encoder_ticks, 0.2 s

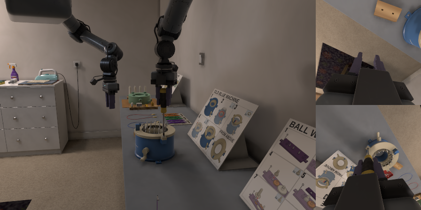R joints 82 31 -113 104 -65 -12 -58, 413 -146 267, 0 1 -100, -64 77 0, 30. L joints 51 48 -92 111 -68 -35 146, 310 215 190, 0 0 -100, 0 -100 0, 36. Torso joints 743. Base. Camera -71 -932 473, 49 84 -23, 87 -50 1
2985,2400,767,3228,1305,1907,1385,30,2625,2597,1004,3313,1276,1652,3712,36,743,0,0,2048

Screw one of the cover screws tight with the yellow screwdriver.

2948,2408,815,3218,1273,1887,1676,0,2625,2597,1003,3313,1276,1652,3711,36,743,0,0,2048
